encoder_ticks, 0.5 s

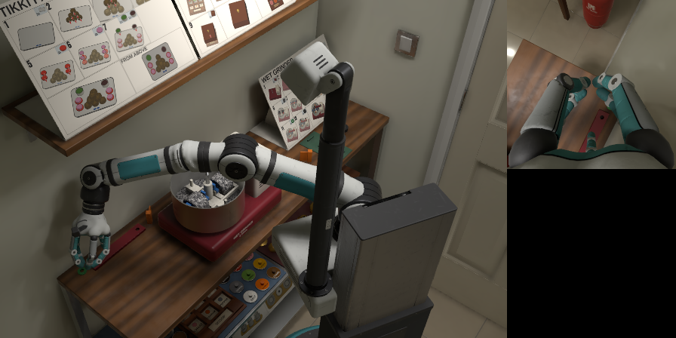R joints -63 61 49 35 67 46, 287 729 992, -42 34 -84, 91 12 -41, 84, tips 0 -16 147, 16 -5 147, 10 13 147, -69 95 129, -16 -5 146. Torso joints 701. Base. Camera -832 675 2286, 68 -28 -68, -37 -93 0
1337,2739,2608,2450,2811,2576,84,0,-16,147,16,-5,147,10,13,147,-69,95,129,-16,-5,146,701,0,0,2048

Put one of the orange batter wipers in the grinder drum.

1348,2793,2550,2521,2674,2724,84,0,-17,147,16,-5,148,10,13,147,-69,95,129,-15,-5,147,702,0,0,2048
